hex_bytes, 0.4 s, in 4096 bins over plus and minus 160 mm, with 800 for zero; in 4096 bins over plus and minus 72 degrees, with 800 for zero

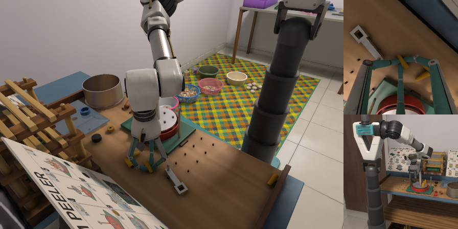R -77 543 447, 0 100 0, -83 0 56, 10, tips 0 -10 197, 15 7 199, -7 4 197. Base. Camera 567, -1 60 80, 100 2 0

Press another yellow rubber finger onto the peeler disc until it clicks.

7D698A6E4802800760FFF80080C7FB7FA81B80F7F479A800800800800
